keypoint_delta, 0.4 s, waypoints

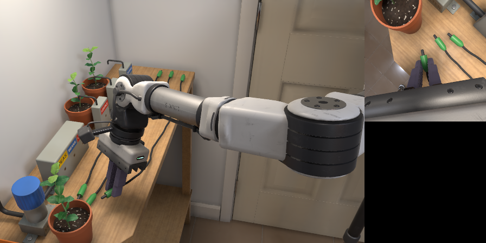R -148 574 521, -25 93 -26, -69 2 72, 13. Camera 626, 0 60 80, 100 0 0

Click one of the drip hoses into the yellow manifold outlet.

R487495507455499543490499534
